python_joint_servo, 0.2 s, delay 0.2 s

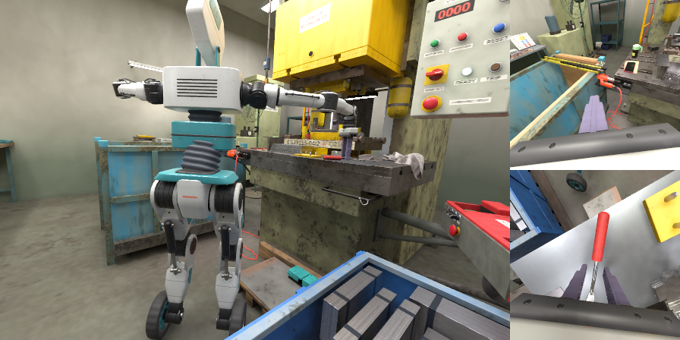R joints 40 86 -39 54 -94 89 -131, 325 -731 794, 0 -1 -100, 99 14 0, 40. L joints 104 64 -85 123 57 -64 -122, 579 227 1046, 85 -15 -50, -17 -99 0, 0. Torso joints 373. Base. Camera -934 -326 890, 98 9 -16, 10 -99 4
right.servo_j([0.706, 1.499, -0.678, 0.951, -1.640, 1.558, -2.281])
right.gripper.move(0.040)
left.servo_j([1.811, 1.119, -1.476, 2.146, 0.987, -1.118, -2.137])
left.gripper.move(0.000)
torso.move(0.373)
base.move(0.000, 0.000, 0.000)

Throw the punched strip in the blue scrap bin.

right.servo_j([0.783, 1.500, -0.631, 0.969, -1.686, 1.664, -2.246])
right.gripper.move(0.037)
